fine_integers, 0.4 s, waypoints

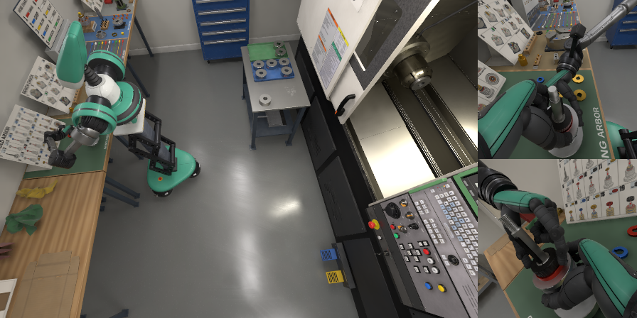R 396 -11 76, -31 88 -37, 94 33 0, 70, tips 15 6 124, 20 90 126, 4 91 126, -12 91 122, -27 88 110. L 397 -16 124, -46 -16 -87, -36 93 2, 38, tips 15 -9 125, 15 -82 125, 7 -43 69, -10 -41 61, -22 -39 55. Base. Camera -684 943 1361, -4 -43 -90, -99 13 -2
39552,-1106,7637,-11814,-16627,-7963,6985,1537,574,12438,2011,8999,12559,418,9118,12579,-1202,9126,12175,-2729,8802,10957,39669,-1621,12384,4953,-25867,1009,3799,1538,-919,12458,1509,-8180,12549,653,-4255,6935,-972,-4067,6101,-2173,-3934,5462,0,0,0

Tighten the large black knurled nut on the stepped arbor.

39614,-1133,7690,-11821,-16613,-7927,5542,1771,2348,12345,2048,8206,12629,419,8756,12548,-1169,8817,12185,-2730,9013,10875,39669,-1621,12384,11546,-23944,2836,3741,1556,-1165,12457,1502,-8204,12548,653,-4339,7397,-967,-4072,6410,-2160,-3977,5771,35,-10,5
